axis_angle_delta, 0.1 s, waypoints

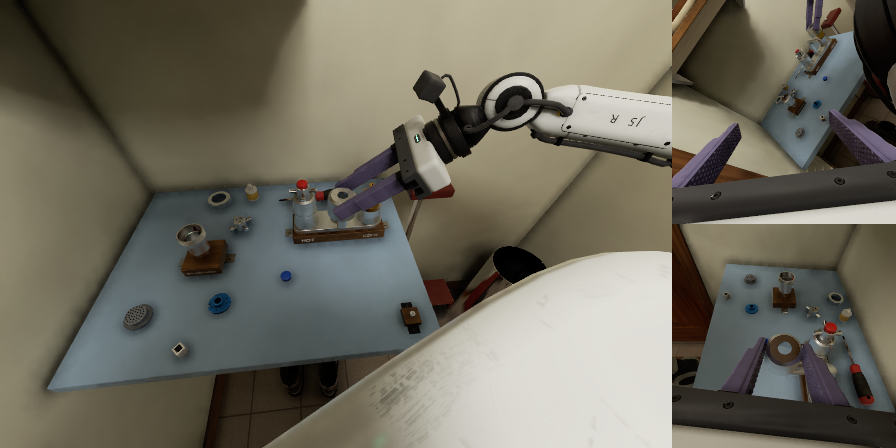R 418 -215 198, 41 64 -65, 84 -54 -1, 51. L 205 315 331, 70 -60 -38, -68 -42 -60, 128. Base. Head -30 48. Camera 138 -39 498, 58 -33 -74, -50 -87 0

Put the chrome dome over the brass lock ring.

right position: 2.1 -4.6 1.1; rotation: -0.03 0.03 -1.00 6.5; gripper: 3.8
left position: -0.1 0.0 0.0; rotation: 0.22 0.98 0.00 0.2
base: 0.0 0.0 0.0
